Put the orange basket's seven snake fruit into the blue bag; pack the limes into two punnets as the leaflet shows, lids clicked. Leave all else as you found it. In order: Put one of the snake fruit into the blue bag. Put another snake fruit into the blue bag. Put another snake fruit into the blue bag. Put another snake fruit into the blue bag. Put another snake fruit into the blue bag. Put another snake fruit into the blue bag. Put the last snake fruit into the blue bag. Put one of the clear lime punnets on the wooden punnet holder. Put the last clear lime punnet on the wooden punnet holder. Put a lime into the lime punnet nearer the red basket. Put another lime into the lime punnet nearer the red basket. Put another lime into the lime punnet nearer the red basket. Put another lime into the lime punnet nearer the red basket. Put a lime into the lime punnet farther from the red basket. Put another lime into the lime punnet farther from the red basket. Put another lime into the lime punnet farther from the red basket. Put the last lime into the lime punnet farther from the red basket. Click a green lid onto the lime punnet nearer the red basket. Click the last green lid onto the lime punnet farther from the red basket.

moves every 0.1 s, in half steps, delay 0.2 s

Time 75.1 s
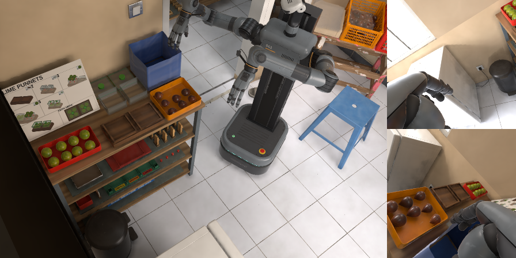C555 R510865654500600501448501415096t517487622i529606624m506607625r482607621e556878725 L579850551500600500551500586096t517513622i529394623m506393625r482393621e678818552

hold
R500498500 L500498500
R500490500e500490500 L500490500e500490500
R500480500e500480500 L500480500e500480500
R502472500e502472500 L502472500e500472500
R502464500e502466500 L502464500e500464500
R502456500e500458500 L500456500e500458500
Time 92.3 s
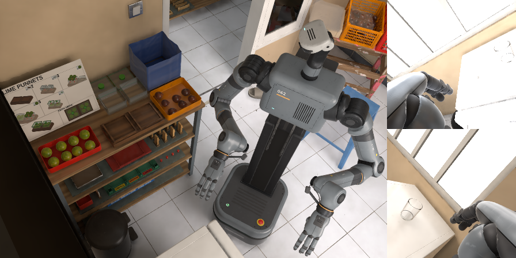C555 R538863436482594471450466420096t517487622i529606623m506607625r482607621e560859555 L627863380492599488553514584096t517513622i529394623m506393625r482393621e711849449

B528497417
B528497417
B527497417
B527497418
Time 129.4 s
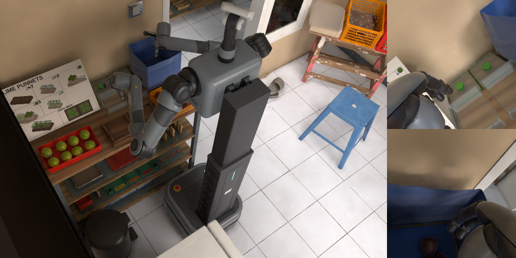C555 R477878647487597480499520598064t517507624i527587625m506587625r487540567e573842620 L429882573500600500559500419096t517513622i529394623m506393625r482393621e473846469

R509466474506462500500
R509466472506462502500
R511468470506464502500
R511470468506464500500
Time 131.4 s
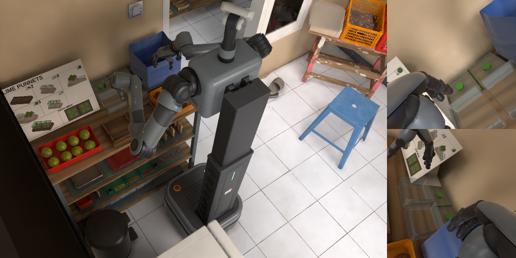C555 R487874609501600500402501520064t517507624i527587625m506587625r487540567e598842625 L429882573500600500559500419096t517513622i529394623m506393625r482393621e473846469

R490604482
R488598490
R490576494
R494552498
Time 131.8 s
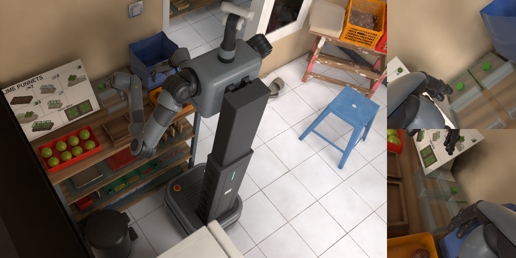C555 R485896604500600500402500518064t517507624i527587625m506587625r487540567e598848617 L429882573500600500559500419096t517513622i529394623m506393625r482393621e473846469

R498526498
hold
hold
hold
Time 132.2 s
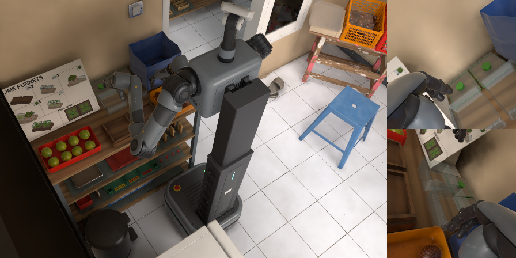C555 R484903604500600500402500518064t517507624i527587625m506587625r487540567e597850615 L429882573500600500559500419096t517513622i529394623m506393625r482393621e473846469

R504502502498496494500
R508506502498492488500
R514510504498486482500
R518516504497482478500e479472533
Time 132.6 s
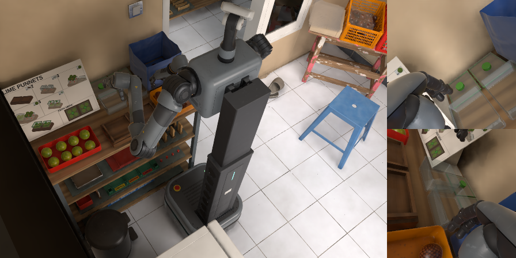C555 R485904604504600499401504515064t517507624i527587625m506587625r487540567e596849617 L429882573500600500559500419096t517513622i529394623m506393625r482393621e473846469

R518522504497482478500e477476527
R514528504498486482500e480486514
R508528500500492490500
R504524498
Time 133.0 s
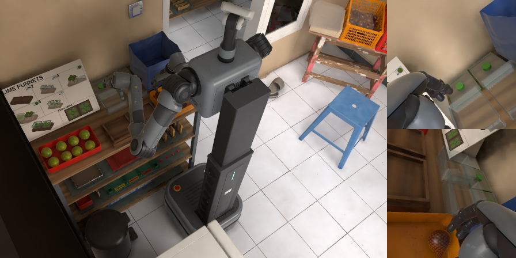C555 R489909604519598499402519502064t517507624i527587625m506587625r487540567e592844622 L429882573500600500559500419096t517513622i529394623m506393625r482393621e473845469

R512514494
R524508489
R526504485
R526504483m500501500
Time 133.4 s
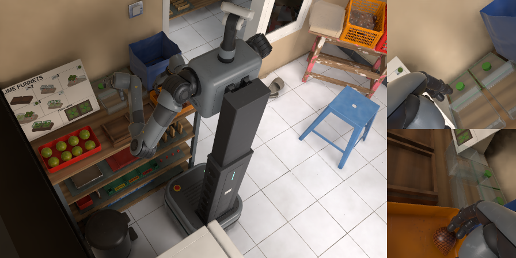C555 R492912603520598500402520501064t517507624i527587625m506586624r487540567e593845621 L429882573500600500559500419096t517513622i529394623m506393625r482393621e473845469

R526504483
R524502485
R514490492
R504474496498498502500i500499500
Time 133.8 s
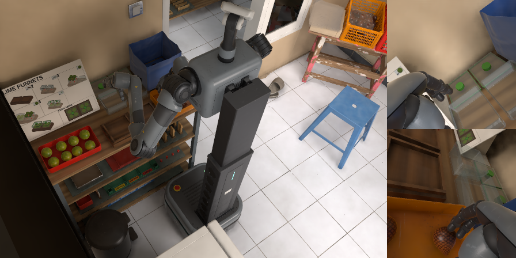C555 R497912600520598500402520501065t517506624i527588625m506587624r487540567e598846620 L429882573500600500559500419096t517513622i529394623m506393625r482393621e473845469

R490472506498494512500
R480482512499490520500
R476490513499486526500
R474494513499486528500
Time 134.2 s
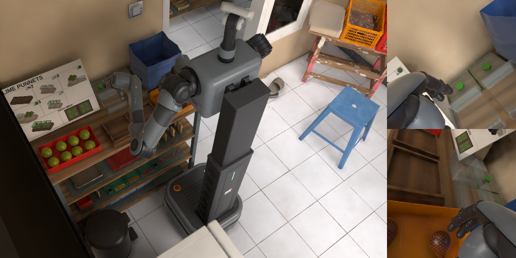C555 R495907601512599500401512497064t517506624i527587625m506587624r487540567e601845621 L429882573500600500559500419096t517513622i529394623m506393625r482393621e473845469

R476494515497488526500
R478496513497488524500
R484498510499492520500
R490498506498494512500
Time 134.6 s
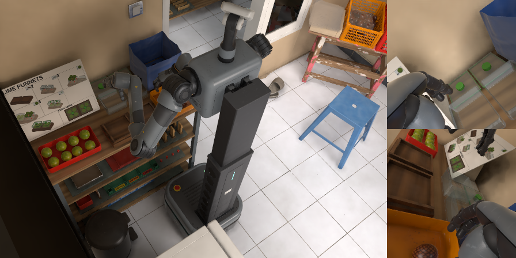C555 R489906604492600498401492487064t517506624i527587625m506587624r487540567e603844622 L429882573500600500559500419096t517513622i529394623m506393625r482393621e473845469

R494500504500498506500
R498500500
hold
hold
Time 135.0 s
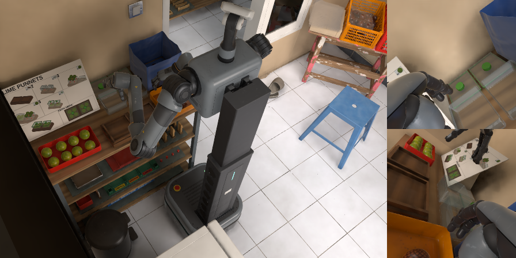C555 R487906604486599498402486485064t517506624i527587625m506587624r487540567e604844622 L429882573500600500559500419096t517513622i529394623m506393625r482393621e473845469

R510512486500506500500
R519526474500512500500
R519544474500514500500
R515558480500512500500
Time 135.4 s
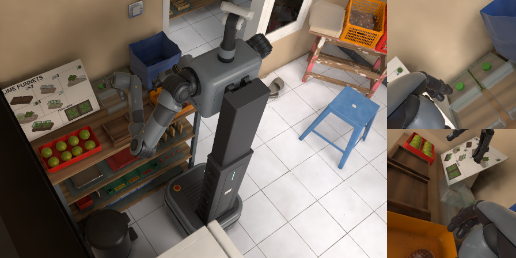C555 R489909602486599498402486489064t517506624i527587625m506587624r487540567e607847617 L429882573500600500559499419096t517513622i529394623m506393625r482393621e473845469

R508554488
R502540496
R500524500
hold
